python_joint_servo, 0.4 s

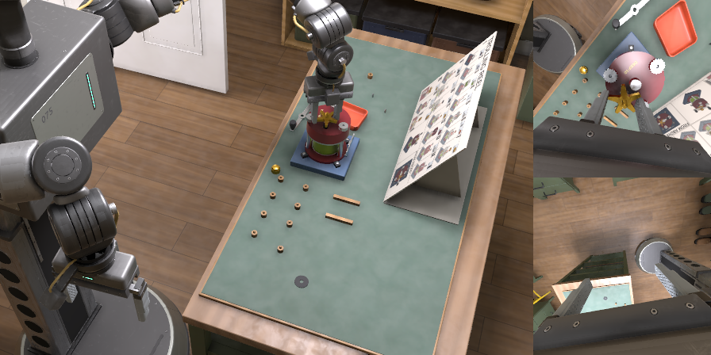R joints 158 38 -140 107 -78 46 -135, 440 -371 458, 0 0 -100, -99 -10 0, 110. L joints 110 47 -124 88 -71 14 -107, 549 428 183, 0 0 -100, 83 55 0, 47. Torso joints 846. Base. Camera 868 -813 1418, -23 61 -76, 93 37 2
right.servo_j([2.759, 0.655, -2.452, 1.868, -1.356, 0.808, -2.358])
right.gripper.move(0.110)
left.servo_j([1.924, 0.813, -2.165, 1.541, -1.247, 0.251, -1.861])
left.gripper.move(0.047)
torso.move(0.846)
base.move(0.000, 0.000, 0.000)

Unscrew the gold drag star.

right.servo_j([2.755, 0.656, -2.451, 1.871, -1.353, 0.804, -2.354])
left.servo_j([1.877, 0.819, -2.086, 1.517, -1.293, 0.224, -0.902])
left.gripper.move(0.039)
torso.move(0.848)
